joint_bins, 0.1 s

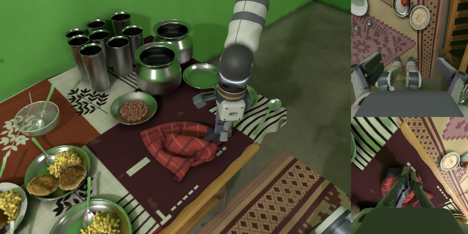R joints 102 107 63 129 -121 -49 -114, 186 -425 68, 0 -1 -100, 56 83 0, 2. L joints 126 -3 66 99 88 66 -79, 337 -65 131, 0 0 -100, 0 -100 0, 120. Torso joints 250. Camera 553 -131 612, -40 -56 -72, -80 60 -2

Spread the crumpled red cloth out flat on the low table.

126 122 117 128 110 134 139 9 128 128 128 128 128 128 128 255 128
